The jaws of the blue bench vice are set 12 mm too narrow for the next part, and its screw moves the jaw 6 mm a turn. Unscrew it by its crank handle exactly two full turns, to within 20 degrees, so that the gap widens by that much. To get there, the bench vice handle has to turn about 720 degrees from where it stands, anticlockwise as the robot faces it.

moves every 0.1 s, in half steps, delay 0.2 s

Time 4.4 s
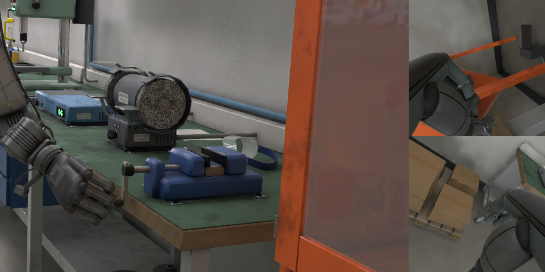C510 R225564444500600500535500406114t518487647i525624648m505625649r485625645l467623622e177540538 L460596576589541520484487598000t524469648i523463607m506461606r490464601l477461594e384574671

L489492503527506458500
L486492504528506460500
L486492504528506460500
L484492506530504461500
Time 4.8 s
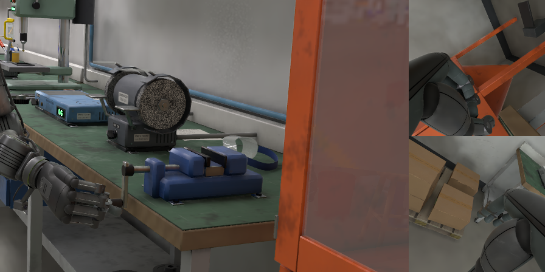C510 R225564444500600500535500406114t518487647i525624648m505625649r485625645l467623622e177540538 L459594576596516522482477596000t524469648i523463607m506461606r490464601l477461594e374577668

L484494506530504461500
L481496507532506462500
L481496509532506463500
L478498510534506464500
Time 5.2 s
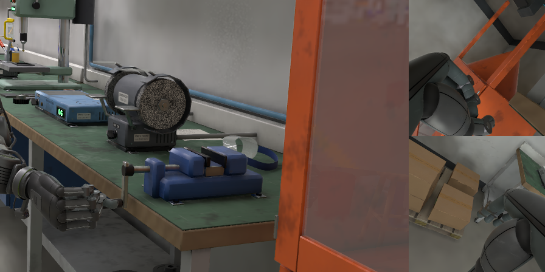C510 R225564444500600500535500406114t518487647i525624648m505625649r485625645l467623622e177540538 L456591577598491520478465591000t524469648i523463607m506461606r490464601l477461594e367579667

L478500512534506464500
L479502515534506464500
L478504517534506464500
L479506521533506466500
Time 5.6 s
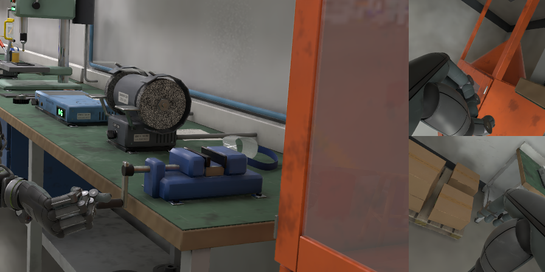C510 R225564444500600500535500406114t518487647i525624648m505625649r485625645l467623622e177540538 L453590578594468512473453584000t524469648i523463607m506461606r490464601l477461594e361580668

L478508525535506467500
L479510529535506467500
L478510533535506465500
L478512537534506464500
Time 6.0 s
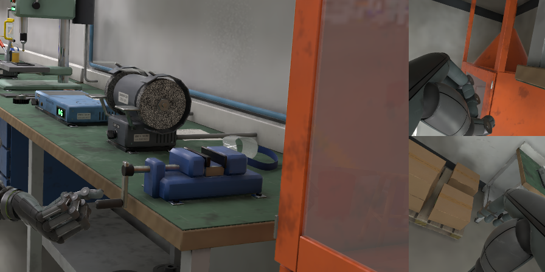C510 R225564444500600500535500406114t518487647i525624648m505625649r485625645l467623622e177540538 L448591581585447500464442573000t524469648i523463607m506461606r490464601l477461594e358580672

L479512542534506464500
L482512547534506464500
L482512553532506463500
L480510559530508463500
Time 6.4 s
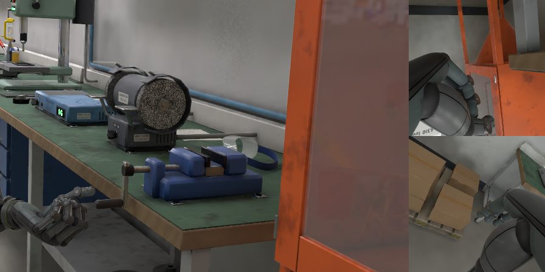C510 R225564444500600500535500406114t518487647i525624648m505625649r485625645l467623622e177540538 L444592587572432485454437563000t524469648i523463607m506461606r490464601l477461594e356579678

L479508563528510462500
L480506559525510466500
L484504554522508469500
L487502544516508475500
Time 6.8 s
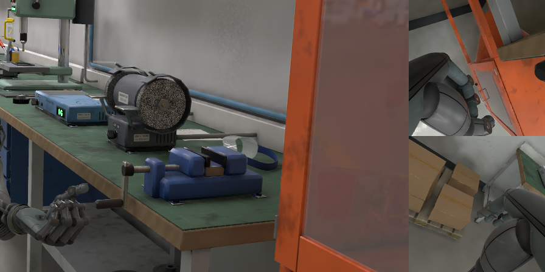C510 R225564444500600500535500406114t518487647i525624648m505625649r485625645l467623622e177540538 L440593595558423472446438557000t524469648i523463607m506461606r490464601l477461594e357576686

L490500535511506483500
L494500521505504489500
hold
hold
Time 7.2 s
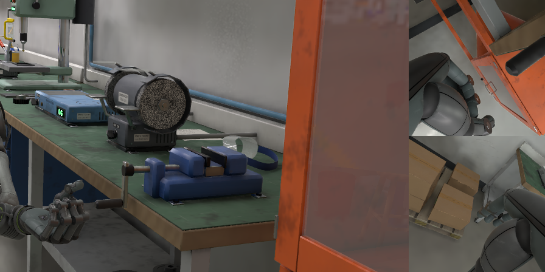C510 R225564444500600500535500406114t518487647i525624648m505625649r485625645l467623622e177540538 L438593601548420464441440554000t524469648i523463607m506461606r490464601l477461594e357575692

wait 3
L501500502
L503500503
hold
hold
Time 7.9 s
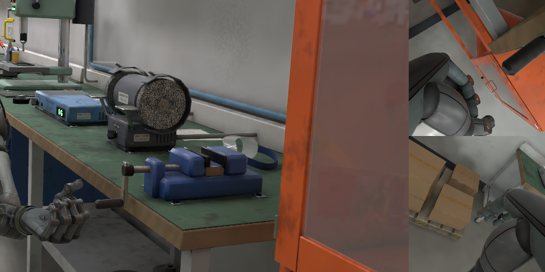C510 R225564444500600500535500406114t518487647i525624648m505625649r485625645l467623622e177540538 L438593601547419464440441554000t524469648i523463607m506461606r490464601l477461594e358575692

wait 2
L503496509
L506490516
L510484524
L514482529
